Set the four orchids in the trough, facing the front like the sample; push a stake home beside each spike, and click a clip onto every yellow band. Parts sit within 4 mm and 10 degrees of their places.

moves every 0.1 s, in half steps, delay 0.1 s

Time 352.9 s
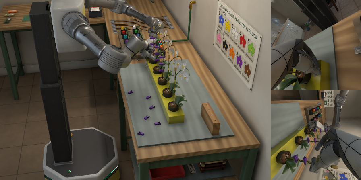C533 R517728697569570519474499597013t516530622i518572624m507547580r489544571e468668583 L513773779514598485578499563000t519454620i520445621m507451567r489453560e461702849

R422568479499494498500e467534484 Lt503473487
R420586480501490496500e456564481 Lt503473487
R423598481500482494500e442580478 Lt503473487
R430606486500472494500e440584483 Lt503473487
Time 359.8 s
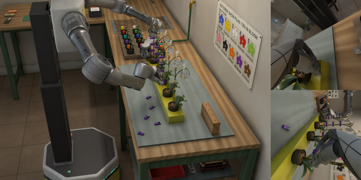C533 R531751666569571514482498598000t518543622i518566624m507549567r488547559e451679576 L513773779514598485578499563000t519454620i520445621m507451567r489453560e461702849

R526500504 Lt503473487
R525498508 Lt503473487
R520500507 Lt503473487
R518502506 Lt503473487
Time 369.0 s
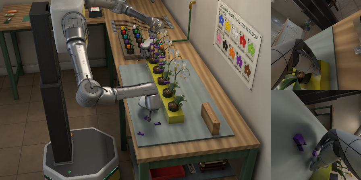C533 R514784652544571555422499563009t517533622i518571624m507547580r489544571e439712583 L513773779514598485578499563000t519454620i520445621m507451567r489453560e461702849

Rt501505500i501494500 Lt503473487
Rt501505500 Lt503473487
Rt501505500i501494499 Lt503473487
Rt501505500i501493499 Lt503473487
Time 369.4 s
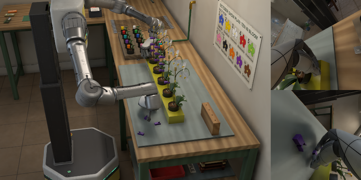C533 R514784652544571555422499563003t518539622i518570625m507547580r489544571e439712583 L513773779514598485578499563000t519454620i520445621m507451567r489453560e461702849

Rt501505500 Lt503473487
Rt501505500 Lt503473487
Rt501508496i502489495m500500499r500500499 Lt503473487
Rt502518491i504479489m500500497r500500497 Lt503473487
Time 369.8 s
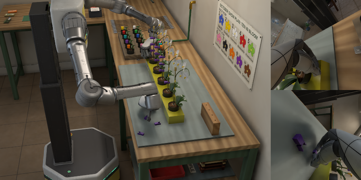C533 R514784652544571555422499563000t518542623i518569625m507547580r489544571e439712583 L513773779514598485578499563000t519454620i520445621m507451567r489453560e461702849

Rt503527485i506472482m500500496 Lt503473487
Rt503527486i506474484r500500497 Lt503473487
R499488502t503527486i505475486m500500497r500500497 Lt503473487
R498472501498502499500t503527486m500500497r500500497e499476490 Lt503473487
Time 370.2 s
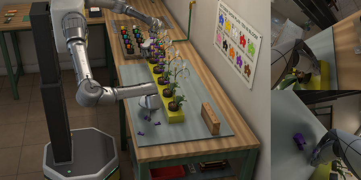C533 R514784652544571555422500563000t518543622i519565622m507547576r489544568e439712583 L513773779514598485578499563000t519454620i520445621m507451567r489453560e461702849

R503450497495514495500t503526486i505477487m500500497r500500497e488454476 Lt503473487
R506436492488528493500t502520490i503481491m500500497r500501497 Lt503473487
R515432486483540490500t501515493i502487494m500500497r500501497 Lt503473487
R523434477482548486500t502517492i503485493m500500497r500501497 Lt503473487
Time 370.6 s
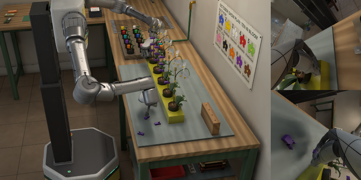C533 R516775650551572546429505570000t518543622i519566623m507547572r489544564e436703578 L513773779514598485578499563000t519454620i520445621m507451567r489453560e461702849

R536430464493552489500t502520491i503482492m500501497r500501497 Lt503473487
R545424451507556496500t503522489i504480490 Lt503473487
R554428446516552500500t503525487i505477488r500502499 Lt503473487
R555440450519544503500t503527485i505475486m500501499e492470494 Lt503473487
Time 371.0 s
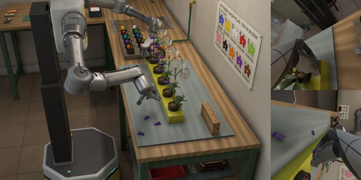C533 R525759640568571518464511593000t518543622i518566623m507548568r489546560e430685571 L513773779514598485578499563000t519454620i520445621m507451567r489453560e461702849

R551458466518530504500t503527485e501488498 Lt503473487
R542476480511520501500t503527485 Lt503473487
R525490493t503526486i504477487 Lt503473487
Rt503521490i503482491m500501499r500500499 Lt503473487
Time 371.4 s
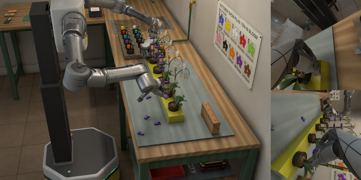C533 R535751633570571511484500599000t518543622i519566623m507548568r489547560e431683571 L513773779514598485578499563000t519454620i520445621m507451567r489453560e461702849

R499500502500500500500t502515493i502487495m500501498 Lt503473487
Rt501513494i500489496m500500499 Lt503473487
R501500502t502513494 Lt503473487
R510500497506498500500t502513494m500500501 Lt503473487
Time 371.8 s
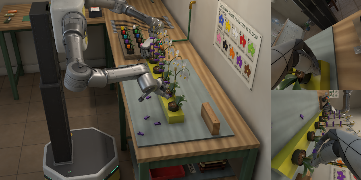C533 R535751633570571511484500599000t518543622i520566624m507549566r489547559e431683571 L513773779514598485578499563000t519454620i520445621m507451567r489453560e461702849

R519498493513496503500 Lt503473487
R524498496 Lt503473487
R526498504504498501500 Lt503473487
R522498506 Lt503473487
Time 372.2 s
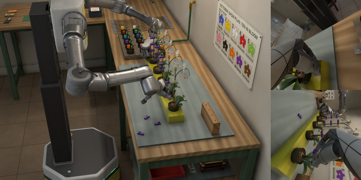C533 R538751632569571517482494598000t518543622i518566624m507549567r489547559e432690573 L513773779514598485578499563000t519454620i520445621m507451567r489453560e461702849

R520500507 Lt503473487
R518502506 Lt503473487
R518502506t502514493i502487494r500500501 Lt503473487
R514502505t502516493i503484492 Lt503473487
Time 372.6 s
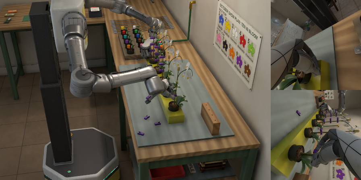C533 R542752633568571518482493598000t519543621i518567624m507549567r489547559e435693574 L513773779514598485578499563000t519454620i520445621m507451567r489453560e461702849

Rt503518492i504481490 Lt503473487
R499498502t503521491i505479489 Lt503473487
R488498501t503523489i504476487 Lt503473487
R479498499t504526486i506474485 Lt503473487
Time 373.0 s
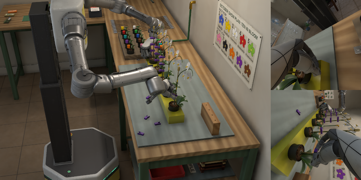C533 R543752633568571518482493598000t519544621i518567624m507549567r489547560e435693574 L513773779514598485578499563000t519454620i520445621m507451567r489453560e461702849

R475496498t503522489i505478488e483482492 Lt503473487
R481496499t502517492i503483491m500500499r500500499 Lt503473487
Rt501512495i502488495 Lt503473487
Rt502513494i503487494 Lt503473487
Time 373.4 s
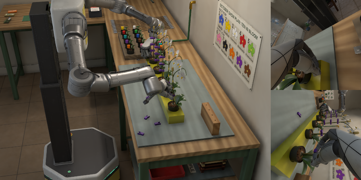C533 R540752632569570517482494598000t519544621i518567624m507549567r489547560e433691573 L513773779514598485578499563000t519454620i520445621m507451567r489453560e461702849

Rt502516492i503484492m500500501 Lt503473487
Rt502514494i503485493 Lt503473487
Rt501505498i501494498m500500501 Lt503473487
R496498501t500499500i499500500m500500499 Lt503473487
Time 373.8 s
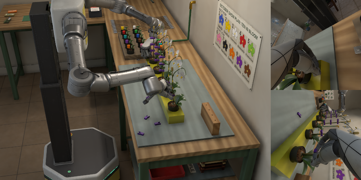C533 R540752632569571517482494598000t519544621i518567624m507549567r489547559e433691573 L513773779514598485578499563000t519454620i520445621m507451567r489453560e461702849

Ri499500500 Lt503473487
Rt500499500i500500499 Lt503473487
Rt500499500i500500499 Lt503473487
Rt500497500i500502499m500500501r500500501 Lt503473487
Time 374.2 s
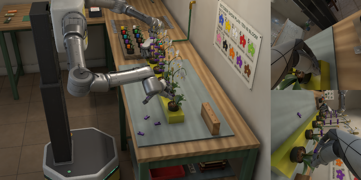C533 R539752632568571517482494598001t518542622i518569625m507549566r489547559e433691573 L513773779514598485578499563000t519454620i520445621m507451567r489453560e461702849

Rt498491499i499506499m500499504r500498503 Lt503473487
Rt498489500i499506500m500497508r500498505 Lt503473487
Ri500503500m500498509r500499506 Lt503473487
R499496502i500499500m500499508r500499506 Lt503473487
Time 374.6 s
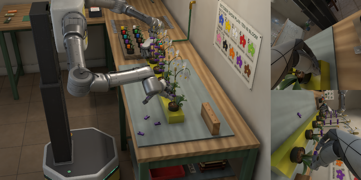C533 R539752632568571517482494598010t517534621i517574624m507548570r489545562e433691573 L513773779514598485578499563000t519454620i520445621m507451567r489453560e461702849

R484492500m500501506r500499506 Lt503473487
R465490501i500497500r500499505 Lt503473487
R453494508502490499500r500499503 Lt503473487
R447500525504478499500m500500501 Lt503473487
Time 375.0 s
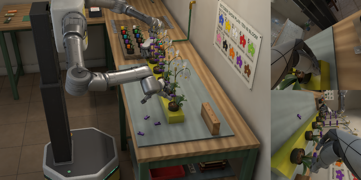C533 R534750632568571518481494598014t516530622i518573624m507547579r489544570e428689572 L513773779514598485578499563000t519454620i520445621m507451567r489453560e461702849

R445516552506466498500e489536507 Lt503473487
R442530577506458500500 Lt503473487
R447544595504450499500 Lt503473487
R452554602499446498500 Lt503473487
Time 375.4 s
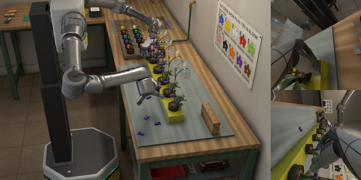C533 R524753642564569534461490592013t516530622i518572624m507547580r489543571e427695573 L513773779514598485578499563000t519454620i520445621m507451567r489453560e461702849

R462562605493452498500e554562533 Lt503473487
R468566604489464497500e554550533 Lt503473487
R470564599488474495500 Lt503473487
R473558586491482496500 Lt503473487
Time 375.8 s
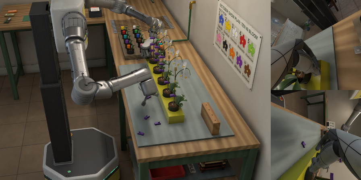C533 R515766664551569551433495574013t516530622i518572624m507547580r489543571e436708580 L513773779514598485578499563000t519454620i520445621m507451567r489453560e461702849

R479548561495488497500 Lt503473487
R487538537498492499500 Lt503473487
R494524518498496499500 Lt503473487
R498510507498498501500 Lt503473487
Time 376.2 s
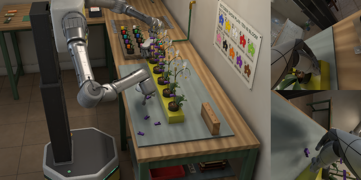C533 R511778678547570553425500567013t516530622i518572624m507547580r489543571e441717586 L513773779514598485578499563000t519454620i520445621m507451567r489453560e461702849

Lt503473487
Lt503473487
Lt503473487
R498506501 Lt503473487
R498516499 Lt503473487
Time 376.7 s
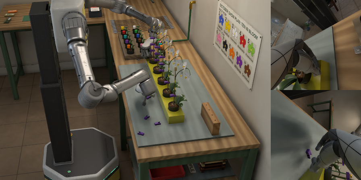C533 R511778678547571553425500566013t516530622i518572624m507547580r489543571e441718587 L513773779514598485578499563000t519454620i520445621m507451567r489453560e461702849

R498524499 Lt503473487
R496524501 Lt503473487
R496520501 Lt503473487
R499512502 Lt503473487
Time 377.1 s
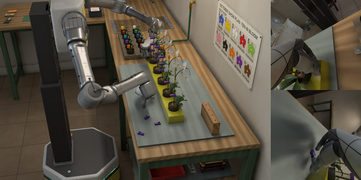C533 R510783677547571553425500566013t516530622i518572624m507547580r489543571e440720588 L513773779514598485578499563000t519454620i520445621m507451567r489453560e461702849

R501506502 Lt503473487
Lt503473487
Lt503473487
Lt503473487
Rt500501500i500499500 Lt503473487
Rt501504500i501495500 Lt503473487
Lt503473487
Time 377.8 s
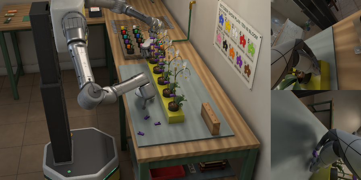C533 R510784677547571553425500566013t516530622i518572623m507547580r489543571e440720588 L513773779514598485578499563000t519454620i520445621m507451567r489453560e461702849

Rt501505500 Lt503473487
Rt501504500i501495500 Lt503473487
R502502499t501504500i501495500 Lt503473487
Rt501504500 Lt503473487
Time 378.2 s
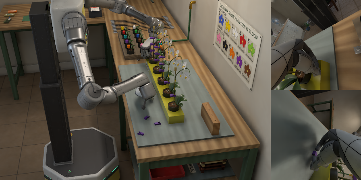C533 R510784678546571553425499566007t517535622i518570624m507547580r489543571e440720588 L513773779514598485578499563000t519454620i520445621m507451567r489453560e461702849

R502502499499502498500t501504500i501494499 Lt503473487
Rt501504500 Lt503473487
Rt501504500i501493499 Lt503473487
Rt501504500 Lt503473487
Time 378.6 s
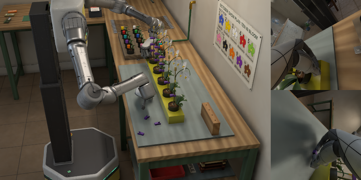C533 R510784677547570553425500567002t518540622i518569624m507547580r489543571e440720588 L513773779514598485578499563000t519454620i520445621m507451567r489453560e461702849

Rt500499500i500498499 Lt503473487
R502504501t501508497i502489495m500500499r500500499 Lt503473487
Rt502519491i504479489m500500497r500500497 Lt503473487
R502500499t503527486i506472483m500500496 Lt503473487
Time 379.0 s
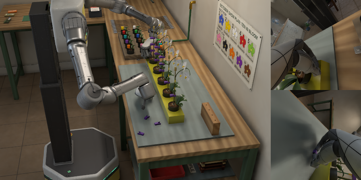C533 R510784678547570553426500567000t518542622i518567623m507547579r489543570e440721588 L513773779514598485578499563000t519454620i520445621m507451567r489453560e461702849

R500488500t503526486i505475485r500500497 Lt503473487
R498468501498502501500t503527486m500500497r500500497 Lt503473487
R502442499499514496500t502523489i504479489m500500497r500500497 Lt503473487
R507422494498530492500t501517493i502484493m500500497r500500497 Lt503473487
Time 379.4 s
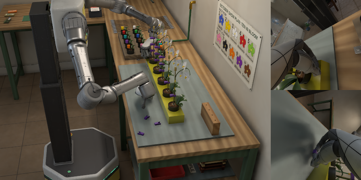C533 R510781677548571552426500567000t518543622i519565623m507547575r489544567e440719587 L513773779514598485578499563000t519454620i520445621m507451567r489453560e461702849

R513408486498542486500t502519491i503482491m500500497r500501497 Lt503473487
R520404480498546484500t503522489i504480489m500500497r500501497 Lt503473487
R531398477501548489500t503524487i504477487m500500497r500501497 Lt503473487
R543396474504548499500t504526486i502475485m500500497r500501498 Lt503473487
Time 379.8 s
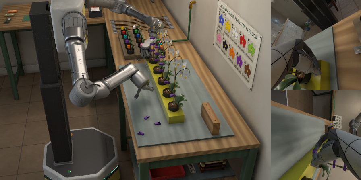C533 R513764673565567536446507584000t518543622i522565623m507547571r489544563e432710580 L513773779514598485578499563000t519454620i520445621m507451567r489453560e461702849

R551404474506544507500t504527486m500501498 Lt503473487
R556418477506540509500t503527485m500501498r500502499 Lt503473487
R553442488506532509500t503527485m500501499 Lt503473487
R542466495503522505500t503527485i505476486e525526516 Lt503473487
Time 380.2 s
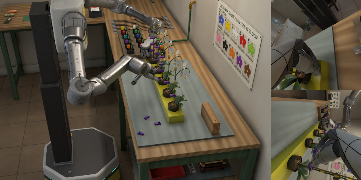C533 R524744667570569517475502597000t518543622i519565623m507548568r489546561e431707579 L513773779514598485578499563000t519454620i520445621m507451567r489453560e461702849

R527484499t503525486i505477487 Lt503473487
R509494502500504500500t503520490i504482491m500501499r499500499 Lt503473487
Rt502515493i502487494m500501498r499501498 Lt503473487
Rt502512495i500489496m500501499r500500499 Lt503473487
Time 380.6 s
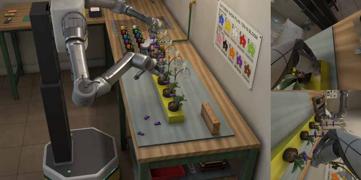C533 R530740666570571511484500599000t518543622i521565623m507549568r489547560e435710581 L513773779514598485578499563000t519454620i520445621m507451567r489453560e461702849

Rt502512495i496489495 Lt503473487
Rm500500501 Lt503473487
Lt503473487
R499500502 Lt503473487
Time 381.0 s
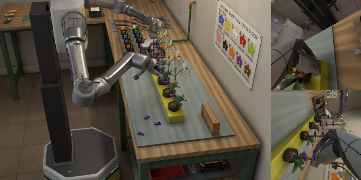C533 R530740666570571511485500599000t518542622i518566623m507549567r489547559e434711581 L513773779514598485578499563000t519454620i520445621m507451567r489453560e461702849

Lt503473487
Lt503473487
R501500502 Lt503473487
Lt503473487
R504500501500494500500 Lt503473487
R512498499500484500500 Lt503473487
R522498498500480500500 Lt503473487
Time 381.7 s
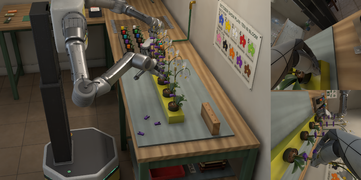C533 R530740666570571512483500599000t518542622i518566623m507549567r489547559e435710580 L513773779514598485578499563000t519454620i520445621m507451567r489453560e461702849

R527496501502486499500t502514494i502488495m500499500r500500501 Lt503473487
R528498505t502513494i502489495 Lt503473487
R524500506 Lt503473487
R523500508 Lt503473487
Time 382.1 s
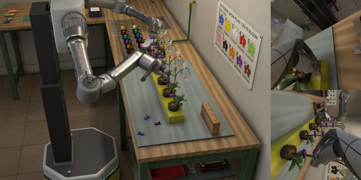C533 R535740666569570519474499596000t518542622i518566624m507549567r489547560e441705580 L513773779514598485578499563000t519454620i520445621m507451567r489453560e461702849

R523500508 Lt503473487
R520502507t502514494i502487495 Lt503473487
R514502505t503516493i503485493 Lt503473487
R505502503t503518492i504482492 Lt503473486
